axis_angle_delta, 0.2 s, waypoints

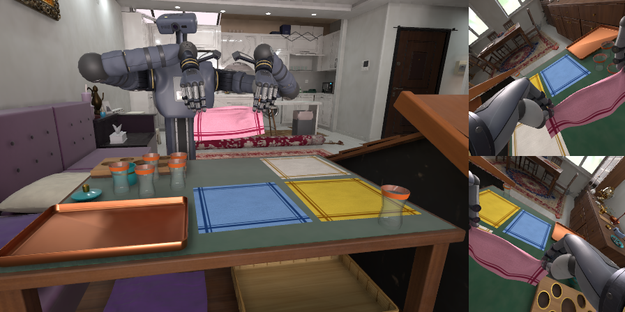R 521 -37 218, 7 15 -99, 97 -26 3, 0, tips 14 45 122, 19 56 125, 3 52 124, -13 50 122, -28 52 109. L 572 139 216, -1 -16 -99, -97 25 -3, 0, tips 15 -35 123, 21 -47 124, 4 -45 124, -13 -47 121, -28 -49 109. Base. Camera 1376 -272 286, -89 37 -26, 38 93 0

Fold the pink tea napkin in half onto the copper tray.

right position: 0.4 0.0 -0.2; rotation: -0.27 0.96 0.01 0.5; thumb: 0.6 3.1 -1.8; index: 0.0 -2.2 -1.0; middle: 0.1 -0.7 -0.3; ring: 0.0 0.1 0.0; little: 0.0 0.1 0.0
left position: 0.4 0.0 -0.2; rotation: -0.01 1.00 -0.07 0.2; thumb: 0.5 -3.5 -1.8; index: -0.3 2.1 -1.1; middle: 0.1 0.9 -0.5; ring: 0.0 0.0 0.0; little: 0.0 0.0 0.0
base: 0.9 0.0 0.0
